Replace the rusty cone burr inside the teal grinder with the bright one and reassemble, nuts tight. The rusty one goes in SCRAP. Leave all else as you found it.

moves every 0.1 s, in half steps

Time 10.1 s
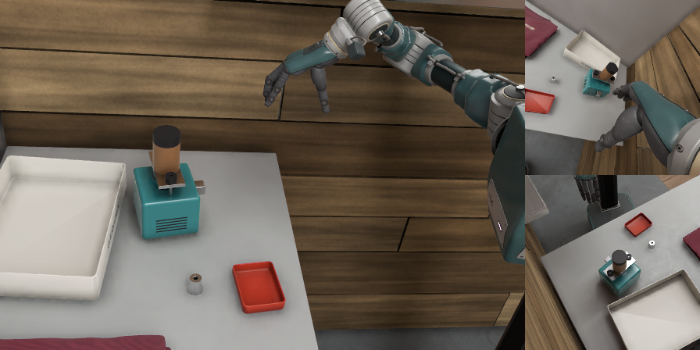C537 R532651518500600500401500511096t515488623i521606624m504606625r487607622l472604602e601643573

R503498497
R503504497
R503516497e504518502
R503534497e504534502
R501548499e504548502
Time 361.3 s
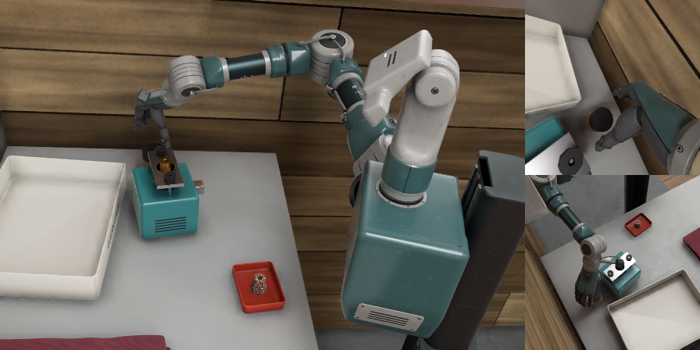C537 R453702556500600499430500571096t515489623i521603625m504606625r487606622l472604602e553643555

R499524501t500508501i500490500m500488500r500488500l500492504
R500536500i500496500m500495500r500495500
R501546499t500503500i500498500m500495500r500495500l501496502
R503548497t500499500m499500500
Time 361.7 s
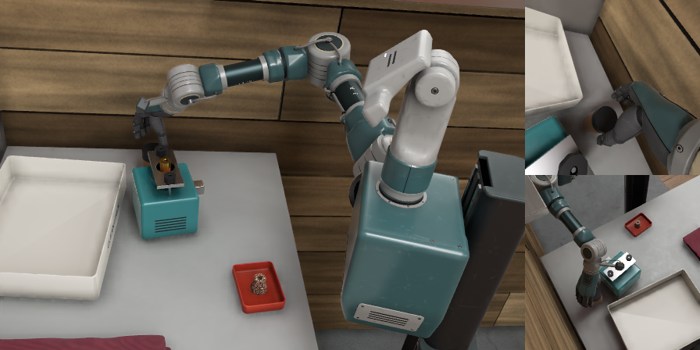C537 R452708556500600499430500571083t515497625i521595626m504596625r487597622l472596606e551645555

R503550497t500505501i500496500m500498500
R503548497t500501500i500500499m500498500r500498500l500492502
R503540497t500503500i500497500m500495500r500495500l500489502
R503532497t500501499i500496500m500495500l500490502
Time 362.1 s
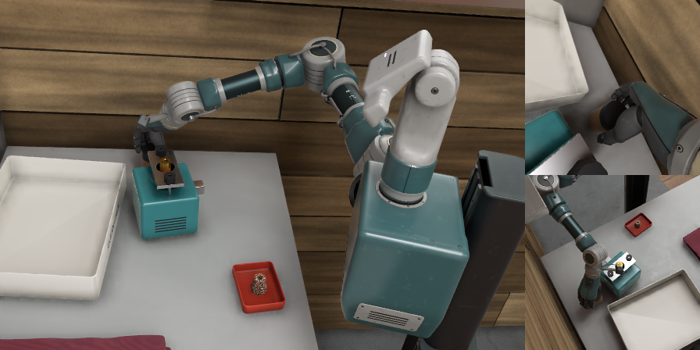C537 R453719556500600499430501571078t515500625i521593625m504593625r487592622l473588609e550648555

R503518497t500502499i500495500m500495500r500495500l500493501
R501510499t500503500i500496500m500495500r500495500l500494500
Rt500505500i500496500m500495500r500495500
Rt500505500i500496500m500495500r500495500l500496500
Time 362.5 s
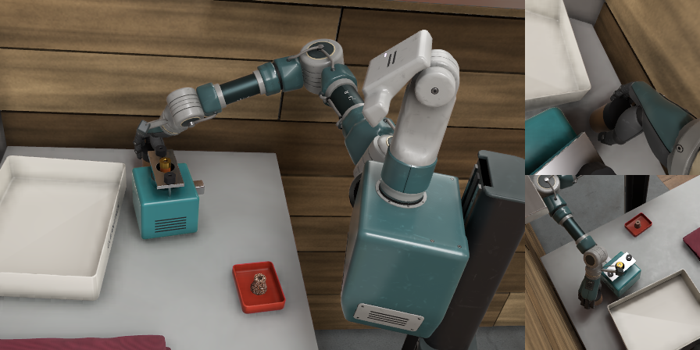C537 R452722556500600499430500571068t515504625i521587626m504587625r487586622l473579609e549649555

Rt500504500i500496500m500495500r500495500l500495500
Rt500504500i500496500m500495500r500495500l500495500
Rt500505500i500495500m500495500r500495500l500495500
Rt500500499i500495500m500495500r500495500l500495500
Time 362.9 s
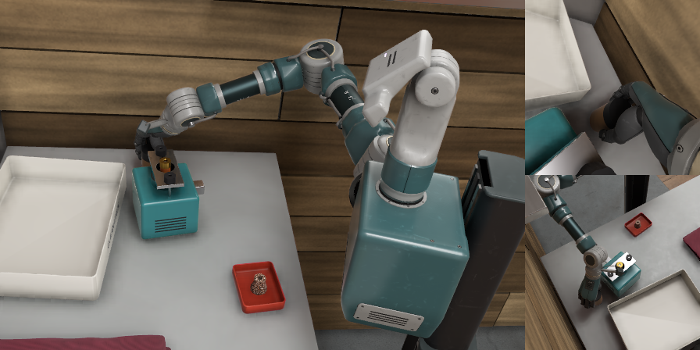C537 R453722556500600499430500571059t515508624i521582626m504581625r487580622l472574609e549649555

Rt500498500i500495500m500495500r500495500l500495500
Rt500498500i500495500m500499500r500495500l500495500
Ri500495500m500501500r500495500l500495500
Ri500495500r500495500l500495500
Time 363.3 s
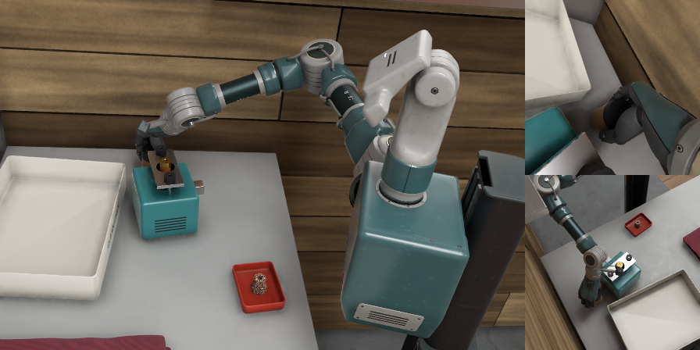C537 R452722556500600499430500571055t515507624i521576626m504578626r488573622l472567609e549649555

Rt500506500i500498499m500498499r500498500l500506500
Rt501515499i500495499m500495499r500499500
Rt501524498i500491498m500493499
Rt501523498i500488498m500494499
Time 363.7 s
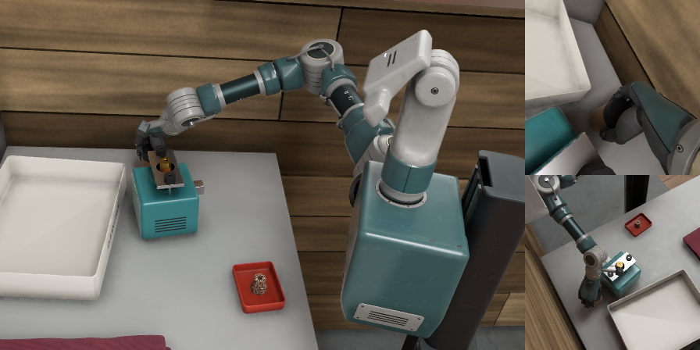C537 R453722556500600499430500571051t515510624i521576625m504577625r488571622l472573609e549649555

Rt501523497i500485497m500491498r500498500l500499500
Rl500498500
R502494496r500498500
R502484496t502523497i499485497
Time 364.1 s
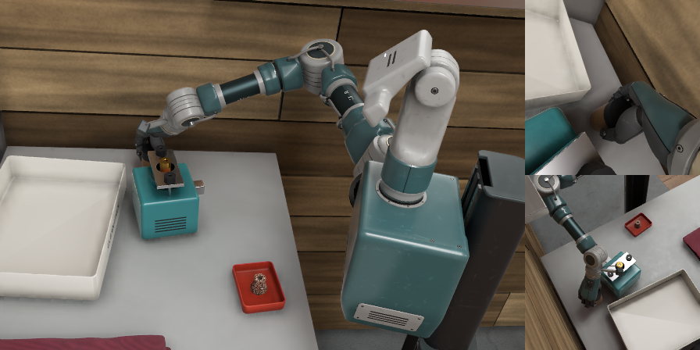C537 R453722556500600500430500571050t515511624i521575625m504577625r487570622l472571609e549649555

R500470497
R501450499r500497499
R501430499e507476499
R500414497
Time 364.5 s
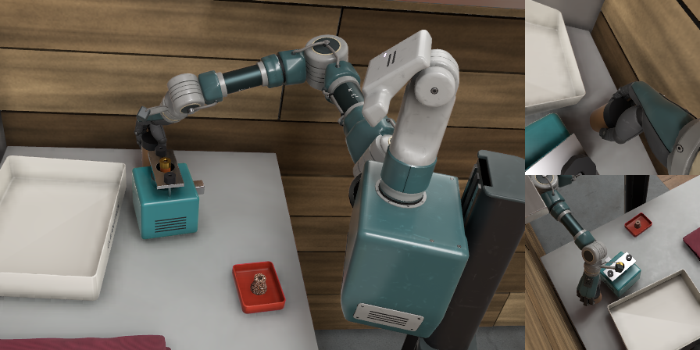C537 R453711556500600499430500571050t515511625i521575625m504576625r487568621l472571609e551646556

R500404494
R503400486500496500500
R508398476500490500500
R514398459501484499500
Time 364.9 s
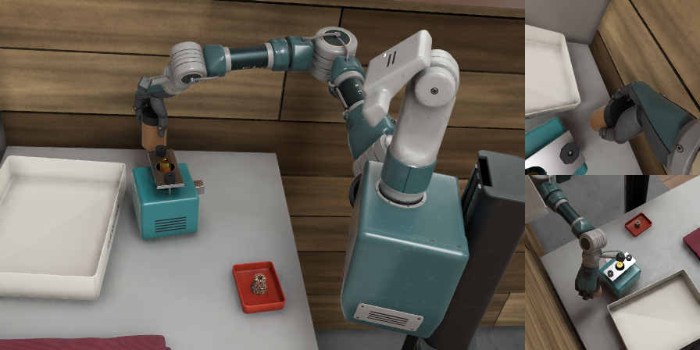C537 R453694554500600499428500569049t516511625i521574625m504576625r487569621l472571609e554641555

R521402441500478500500t499523496
R526412426500472500500e521476499
R529430417500468500500
R529450414500466500500
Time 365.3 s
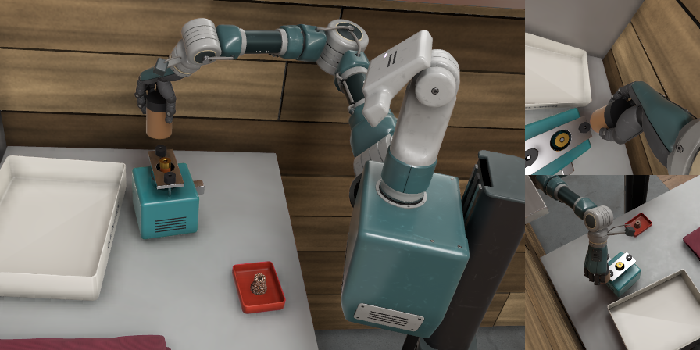C537 R459676539500600500415500553049t516511624i521574625m503576625r487569621l472571609e558636555

R529474414500466500500
R527490421500468500500
R524498430500472500500
R520504445500480500500
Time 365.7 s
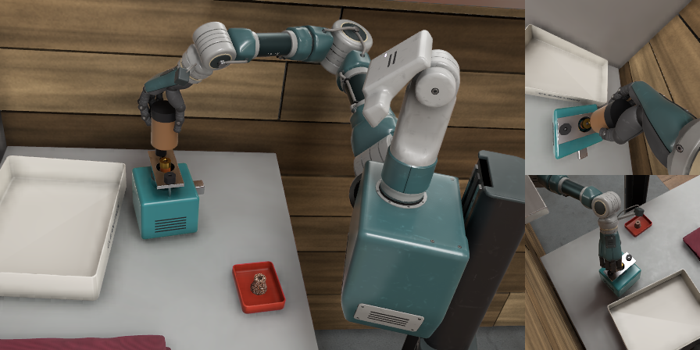C537 R463674525500600500407500536049t516511624i521574625m503576625r487569621l472571609e560637556

R514512462499486499500
R509516478499492499500
R505516487
R503512494t498523497i499488498
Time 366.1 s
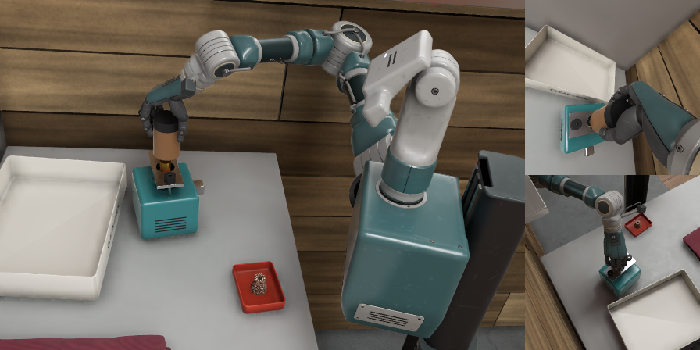C537 R465677520501600500404501529049t516511624i521574625m503576625r487569621l472571609e560638556

R502508496
hold
hold
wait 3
R500502497
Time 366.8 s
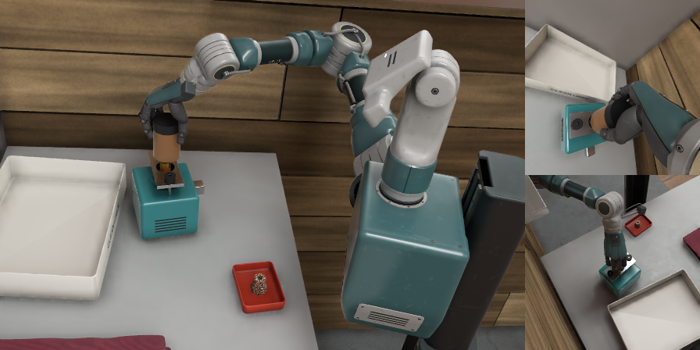C537 R465678520501600500404501529049t514510624i521573625m503576625r487569621l472571609e560638556

R499508496
R499514496
R502516496e504500502
R502518496
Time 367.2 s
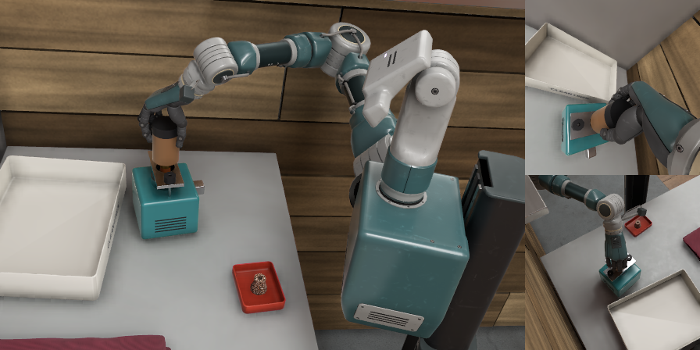C537 R464681520501600500404501529049t514510624i521573625m503576625r487569621l472571609e559638556

R503516497
R501518499
R501516499
R502512496
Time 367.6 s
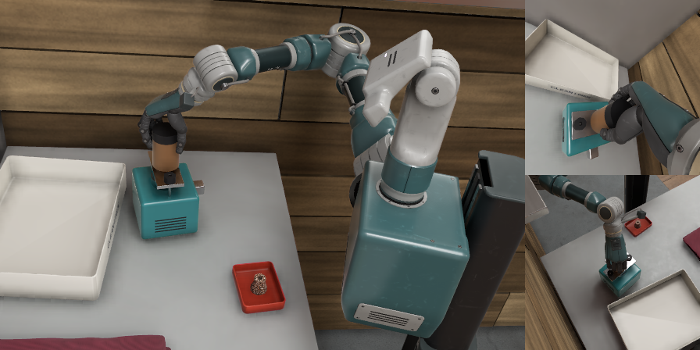C537 R464685520501600500404501529049t514510624i521573625m503576625r487569621l472571609e559639556

R502506496
R501502499
Rt501524497m501491498
hold
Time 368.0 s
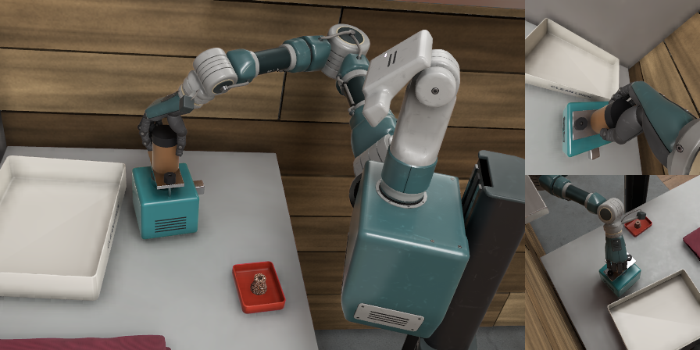C537 R464686520501600500404501529049t514510624i521573625m504576625r487569621l472571609e559639556

hold
Rt500512499i500494499m500496499r501499500
Rt499500500i500499500m499500500r500501500
Rt500499500i500501500m500501500l500501500
Rt500499500i500502500m500502500r500502500l500502500
R503498497t500499500i500502500m500502500r500502500l500503500
Rt500498500i500503500m500503500r500503500l500504500
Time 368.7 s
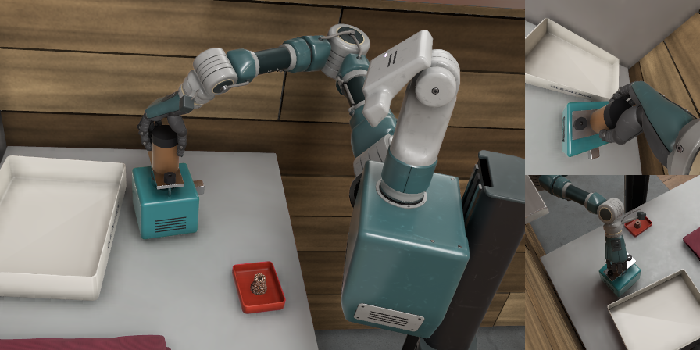C537 R464686520501600500404501529055t515508624i521576626m503578625r487572622l472573609e559639556

Rt500493500i500511500m500509500r500512500l500513500
Rt500490500i500516500m500514500r500519500l500520498
Rt500493500i500514500r500519500l500517497
Rt500498500
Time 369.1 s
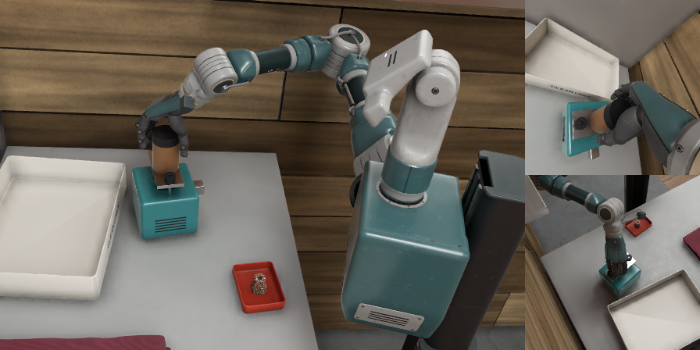C537 R464685520501600500404501529078t515499624i521592626m503592625r487592622l472593607e559639556

hold
Rm501501500
hold
R500492497
R500482497
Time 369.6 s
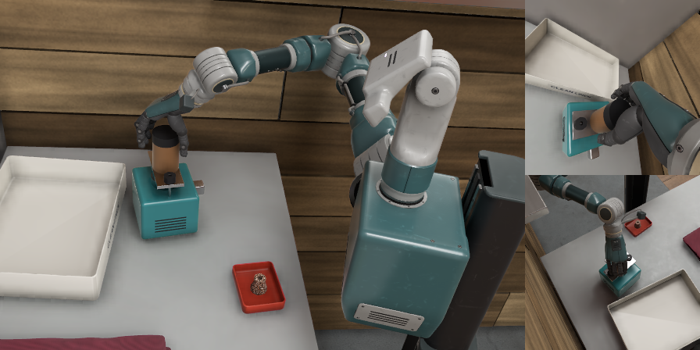C537 R464685520501600500404501529078t515500625i521593626m504593625r487594622l472595607e559639556

R500458497
R503436497
R507412496
R514404495e507470493
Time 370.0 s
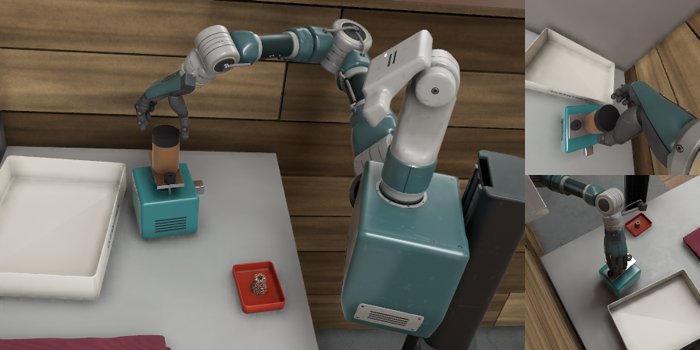C537 R465671519500600500404501529078t515500625i521593626m504593625r487594622l472595607e559636555

R533410488
R554426482
R577452474
R590474473
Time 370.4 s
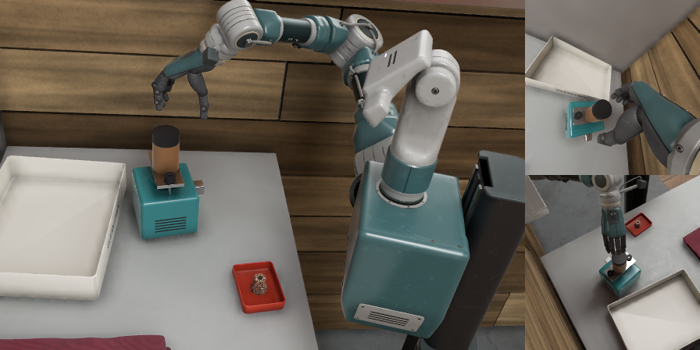C537 R476658516500600500404500529078t515500625i521593626m504593625r487594622l472595607e564633555

R593490470
R588498471
R571500476
R553500483
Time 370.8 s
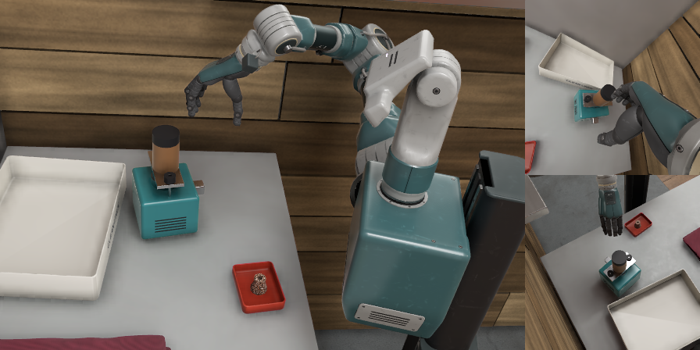C537 R491658512500600500404500529078t515500625i521593626m504593625r487594622l472595607e573638557

R530500488
R516500490
hold
hold
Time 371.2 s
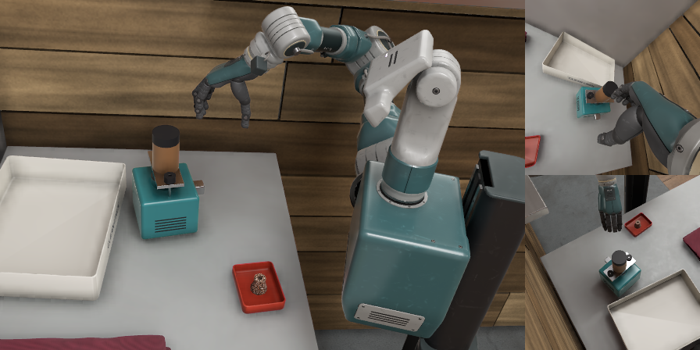C537 R495658510500600499404501529078t515500625i521593626m504593625r487594622l472595607e574640558

hold
hold
hold
hold
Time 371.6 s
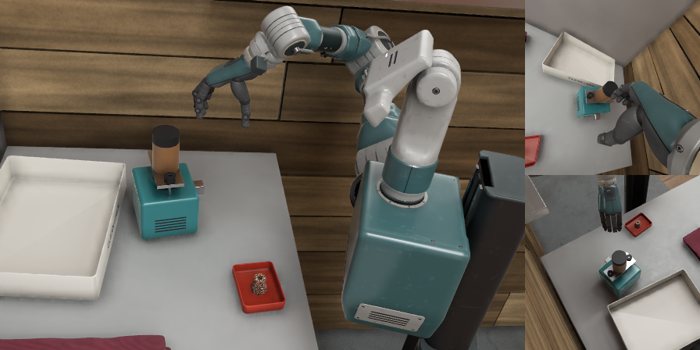C537 R495658510501600499404501529078t515500625i521593626m504593625r487594622l472595607e574640558

hold
hold
hold
hold
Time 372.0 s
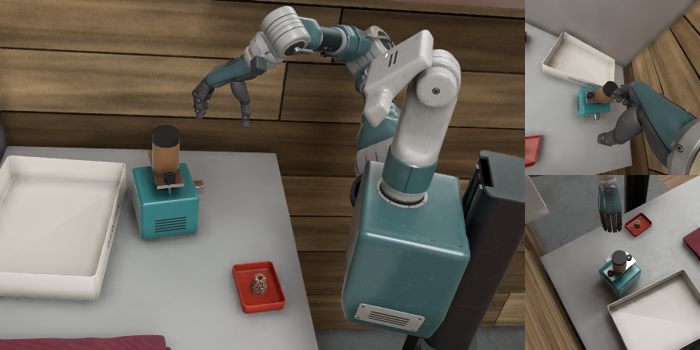C537 R495658510501600499404501529078t515500625i521593626m504593625r487594622l472595607e574639558

done
